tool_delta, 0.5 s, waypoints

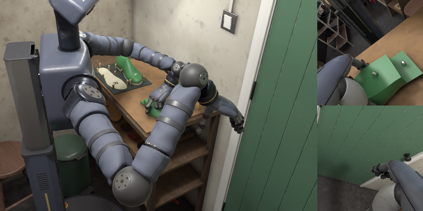R 207 604 768, 0 100 0, 96 0 27, 96, tips 15 -12 123, 21 106 124, 4 106 125, -13 107 122, -28 104 102. L 35 898 1269, 0 100 0, 83 0 56, 78, tips 15 -2 125, 23 -95 127, 6 -96 125, -10 -40 61, -21 -40 55. Base. Camera 925, 3 57 82, 100 -5 0

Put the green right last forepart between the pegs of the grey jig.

R500501500 L509500487500500500485t501468497i499511502m499518499r500499496l500499496 B500500500
